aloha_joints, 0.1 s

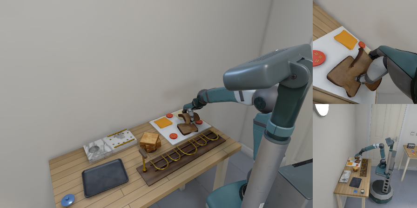R joints -9 5 114 24 0, 559 99 67, 0 0 -100, 99 17 0, 49, tips 15 15 125, 21 78 125, 4 78 126. Torso joints 456. Camera -306 504 731, 84 -20 -50, -26 -96 -4
[-0.166, 0.087, 1.991, 0.418, -0.002, 0.51, 0.015, 0.015, 0.125, 0.021, 0.078, 0.125, 0.004, 0.078, 0.126, 0.456]

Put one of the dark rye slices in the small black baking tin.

[-0.165, 0.083, 1.987, 0.426, -0.002, 0.49, 0.015, 0.015, 0.125, 0.021, 0.078, 0.126, 0.004, 0.078, 0.126, 0.456]
